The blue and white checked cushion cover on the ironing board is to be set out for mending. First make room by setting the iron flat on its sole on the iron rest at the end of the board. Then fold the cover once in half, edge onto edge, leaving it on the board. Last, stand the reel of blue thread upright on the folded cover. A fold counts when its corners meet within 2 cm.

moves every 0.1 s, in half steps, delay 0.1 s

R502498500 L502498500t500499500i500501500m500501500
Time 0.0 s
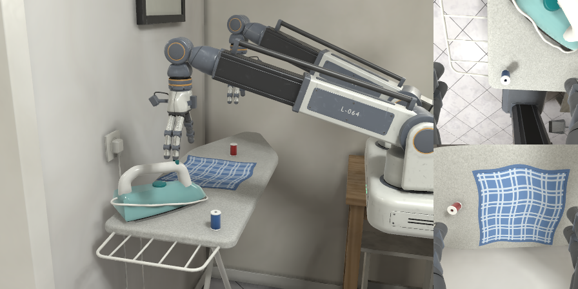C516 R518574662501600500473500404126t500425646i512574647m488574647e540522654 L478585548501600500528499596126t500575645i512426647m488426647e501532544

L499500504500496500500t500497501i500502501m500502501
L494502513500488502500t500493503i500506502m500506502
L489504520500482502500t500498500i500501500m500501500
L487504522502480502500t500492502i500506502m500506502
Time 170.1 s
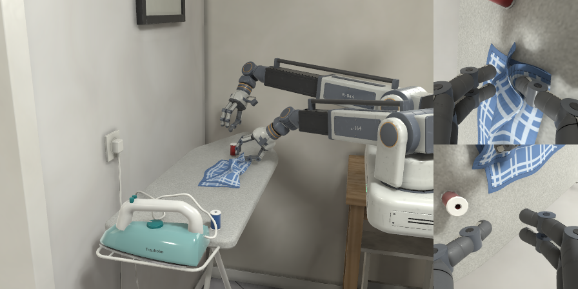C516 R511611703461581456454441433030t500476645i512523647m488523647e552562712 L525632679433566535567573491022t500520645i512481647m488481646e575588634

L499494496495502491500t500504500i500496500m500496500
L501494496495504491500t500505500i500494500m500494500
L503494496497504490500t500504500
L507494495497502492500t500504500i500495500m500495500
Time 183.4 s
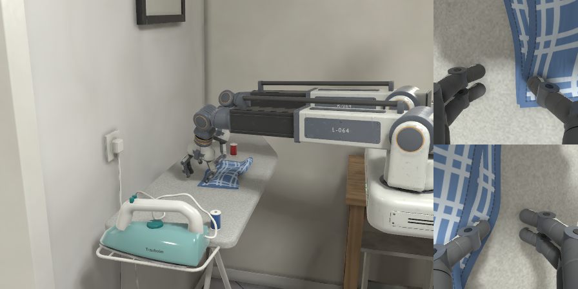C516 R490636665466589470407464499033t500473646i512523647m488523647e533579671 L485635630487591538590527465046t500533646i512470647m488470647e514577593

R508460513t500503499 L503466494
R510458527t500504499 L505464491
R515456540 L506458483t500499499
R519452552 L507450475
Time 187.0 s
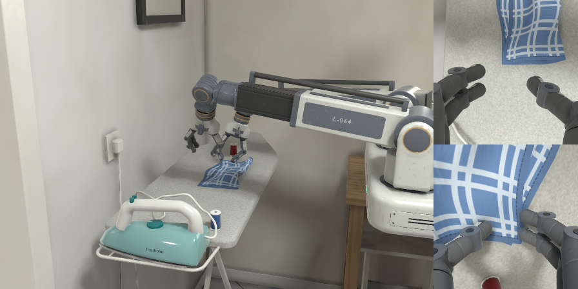C516 R510637681469595501405469502029t500476645i512523647m488523647e551577668 L491606610496587550593522470045t500532645i512470647m488470647e516556569

R508502497
R512502496
R514500496t500496501
R514500496
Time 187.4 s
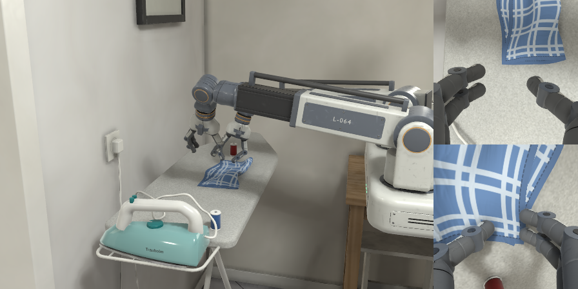C516 R511637681469595501405469501026t500479644i512523647m488523647e552577667 L491606610496587550593522470045t500532645i512470647m488470647e516556569

R512500496t500494502
R510500497t500494502
Rt500493502
Rt500493502
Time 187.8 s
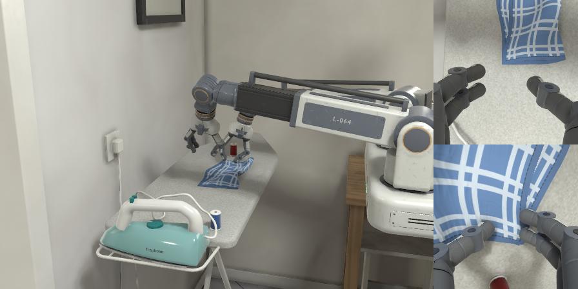C516 R513637680469595501405469501027t500479645i512523647m488523647e554577667 L491606610496587550593522470045t500532645i512470647m488470647e516556569

Rt500492502
hold
R502492500t500491502 L504500487498500498500
R502480500 L506502471496498499500i500499500m500499500
R502470500t500493502 L507504449492498497500
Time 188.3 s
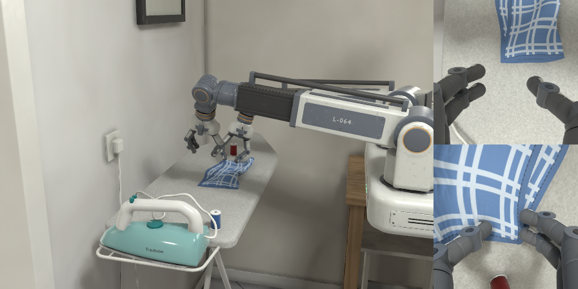C516 R513636681469595501405469501032t500474646i512523647m488523647e554576667 L491607609497587549593520470045t500532645i512470647m488470647e516556569

R502464500t500501500 L511506428488498498500t500501500i500498500m500498500
R503462506496500501500t500505499 L510508412483498496500
R506458513492500501500 L513512403481496496500t500502500i500498500m500498500
R508446529484498500500 L513512401481496496500
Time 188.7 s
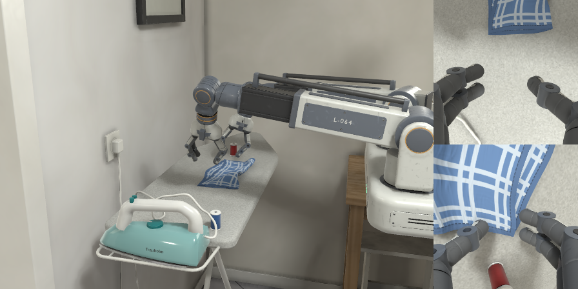C516 R514629681469595499405469502032t500473646i512523647m488523647e554571668 L493609593498591541594516470047t500533645i512468647m488468646e517556561

R510436543478496501500i500501500m500501500 L515512399481496496500i500498500m500498500
R511432553474494501500 L513512401481498494500i500499500m500499500
R515434554474496499500t500499500i500502500m500502500 L513512401481498494500t500502500i500498500m500498500
R517442554475496497500t500497500i500503500m500503500 L513512399481496496500
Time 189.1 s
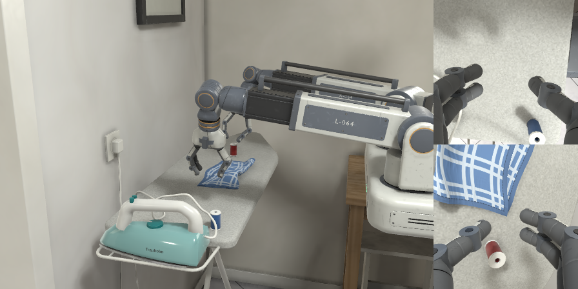C516 R515617690469593483405469504031t500475646i512523647m488523647e554562682 L495612572500596528595509470050t500534645i512467647m488467646e520556549

R519452554479496495500t500499500i500501500m500501500 L515512399481496496500
R521458554481496494500t500496500i500505500m500505500 L514512407481498496500
R522458556481496494500t500499500i500501500m500501500 L511510418483498496500
R519466550483496494500t500495500i500505500m500505500 L510508436486498498500
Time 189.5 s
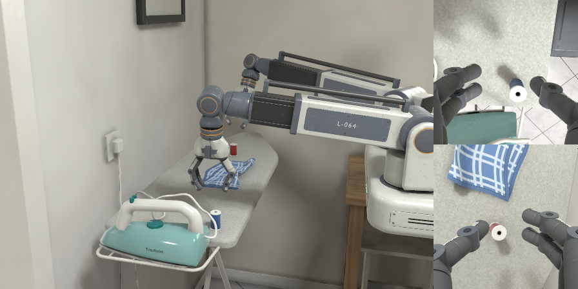C516 R519607702473591468404473506037t500472646i512527647m488527647e554554701 L498615551502599516596503472053t500535645i512466647m488466646e521558539

R515474536487498496500 L506504455490498497500
R509484519492498499500 L503502475
R505492507
R502496500500500500500 L502498498
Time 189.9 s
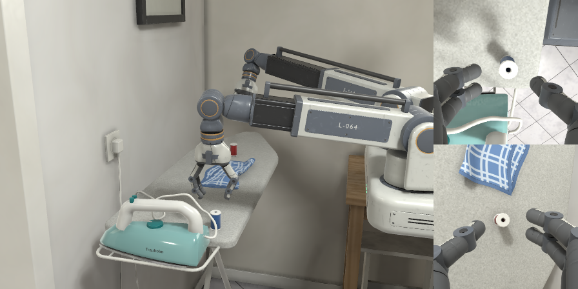C516 R522602709475588460403476507045t500468646i512530647m488530647e554551714 L499617543503599510596500473053t500536645i512466647m488466646e522558534

hold
hold
hold
L504512499
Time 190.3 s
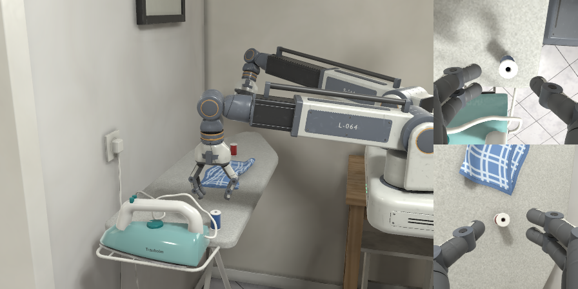C516 R522602709475588460403476507045t500468646i512531647m488530647e554551714 L499617543503599510596500473053t500536645i512466647m488466646e522558534

L504526497
R502498500 L504540497t500497500i500503500m500503500
L506546497
L504544499t500496500
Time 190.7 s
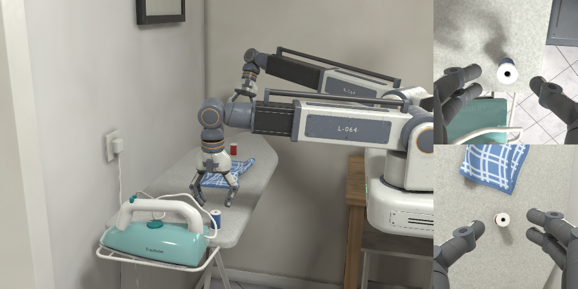C516 R522602709475588460403476507045t500468646i512531647m488530647e554551715 L499625543503599510596500473049t500534645i512467647m488467646e522565534

L504538501i500502500m500502500
L503532504t500497500i500503500m500503500
L502524502t500501500i500501500m500501500
L502512500t500500501
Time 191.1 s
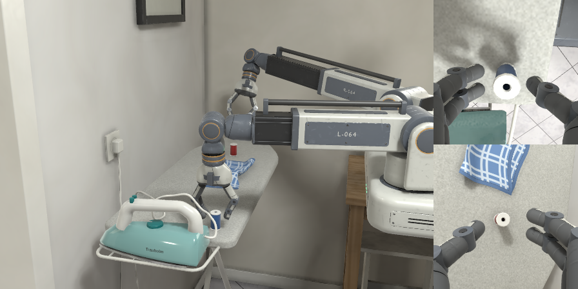C516 R522602709475588460403476507045t500468646i512531647m488530647e554551715 L500631543503599510596500473044t500531645i512470647m488470647e523570534

hold
hold
Lt500495500i500505500m500505500
Lt500494500
Lt500494500i500505500m500505500
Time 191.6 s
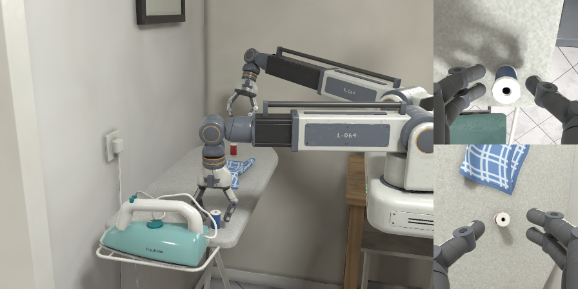C516 R522602709475588460403476507045t500468646i512531647m488530647e554551715 L500633543503599510596500473039t500528646i512473647m488473646e523571534

Lt500494500i500505500m500505500
Lt500494500i500505500m500505500
Lt500494500i500505500m500505500
Lt500494500i500505500m500505500
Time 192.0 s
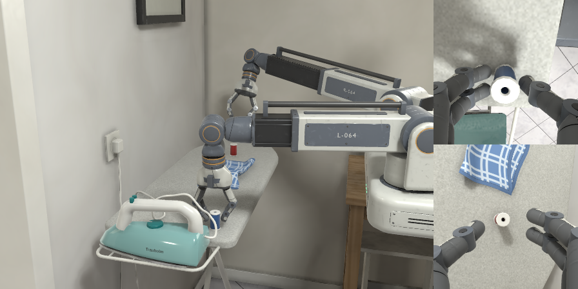C516 R522602709475588460403476507045t500468646i512531647m488530647e554551715 L500633543503599510596500473026t500521646i512478647m488478646e523571534

Lt500494500i500505500m500505500
Lt500499499i500505500m500499500
Lt500496498i500502499m500502499
Lt500491496i500505498m500507498
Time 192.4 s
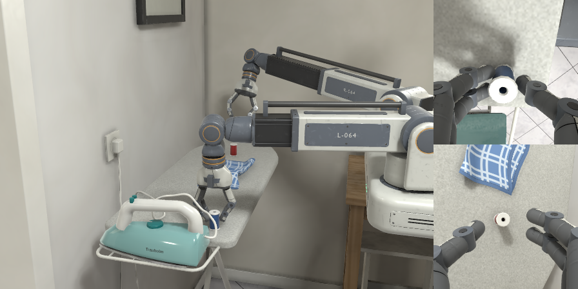C516 R522602709475588460403476507045t500468646i512531647m488530647e554551715 L500632543503599510596500473023t500520646i512481647m488478647e523571534

Lt500488496i500506497m500509497
Li500507498m500508498
Lt500490497i500507498
Lt500491497
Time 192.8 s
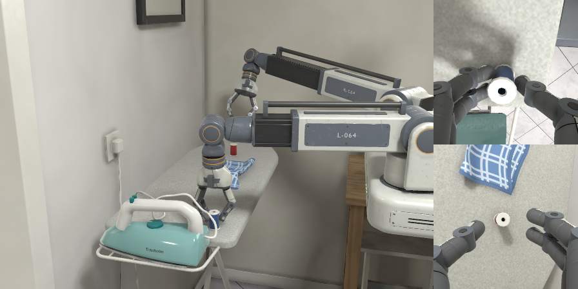C516 R522602709475588460403476507045t500468646i512531647m488530647e554551715 L500633543503599510596500473021t500518645i512481647m488479647e523571534

hold
hold
L502480500
L502460500
L503440506
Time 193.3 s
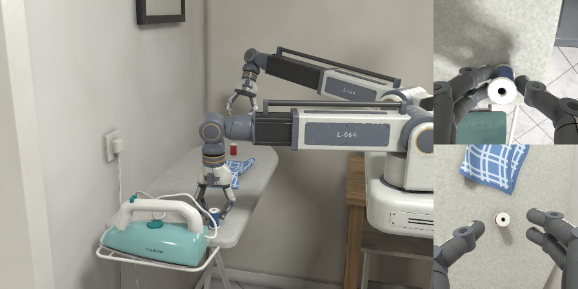C516 R522602709475588460403476507045t500468646i512531647m488530647e554551715 L500630543503599510596500473021t500518645i512481647m488479647e523570534

L502432518
L504444548
L508466578
L509484598
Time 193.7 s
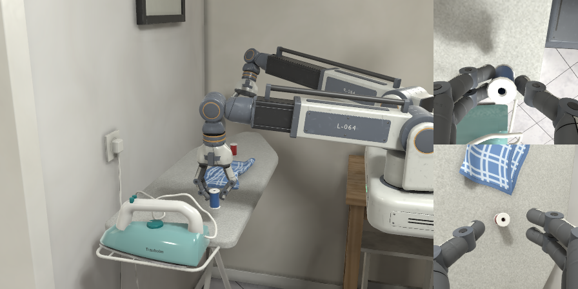C516 R522602709475588460403476507045t500468646i512531647m488530647e554551715 L500618553503599510596500473021t500518645i512481647m488479647e523560542

L510494606
L508496608
L510498608
L510498608m500509497
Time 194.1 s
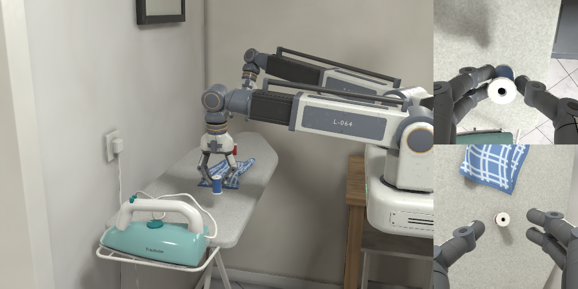C516 R522602709475588460403476507045t500468646i512531647m488530647e554551714 L502617573503599510596499473021t500518645i512481647m488479647e523559556

L510496608
L508496606
L508496606
L510498606
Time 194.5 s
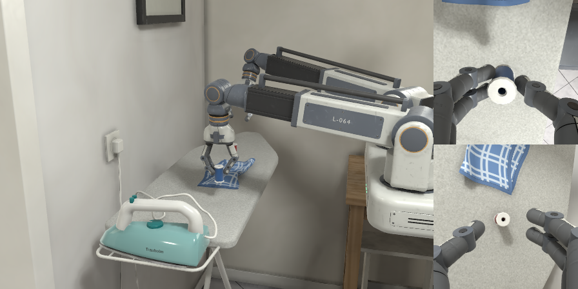C516 R522602709475588460403476507045t500468646i512531647m488530647e554551715 L504617596503599509596499473021t500518645i512481647m488479646e523559575

L510498606
L510496606
L510496608502500502500
L510496608
